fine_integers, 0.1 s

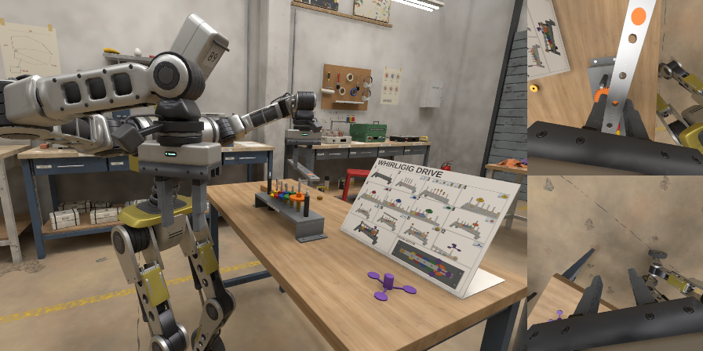R 501 -319 245, 0 0 -100, -93 -37 0, 43. L 413 221 246, 0 -1 -100, -74 -67 0, 28. Base. Camera 832 -563 407, -58 79 -22, 80 59 2
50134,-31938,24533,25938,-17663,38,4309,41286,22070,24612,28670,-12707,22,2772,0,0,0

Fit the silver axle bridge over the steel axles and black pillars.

50103,-31946,24553,25954,-17670,63,4309,41264,22053,24688,28680,-12716,6,1732,0,1,1084
